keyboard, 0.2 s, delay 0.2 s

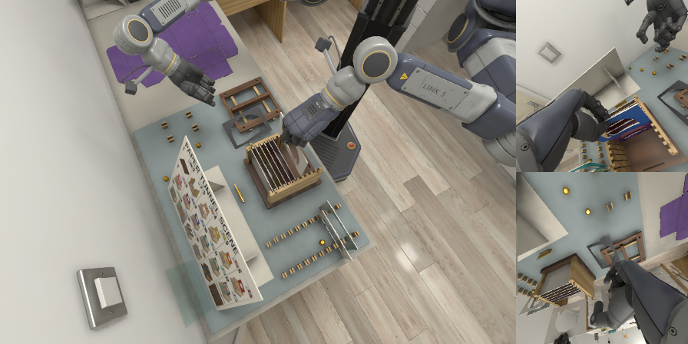R -126 563 396, 82 29 -48, -6 90 44, 23, tips 17 21 107, 16 73 107, 6 44 74, -10 40 66, -21 39 60. L 81 535 280, -6 100 -3, 88 7 47, 0, tips 15 -40 124, 24 -50 125, 8 -52 125, -11 -43 56, -22 -42 51. Base. Camera 813, -1 94 33, 100 1 0

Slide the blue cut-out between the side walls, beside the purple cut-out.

L> f4 thumb 1 0 0
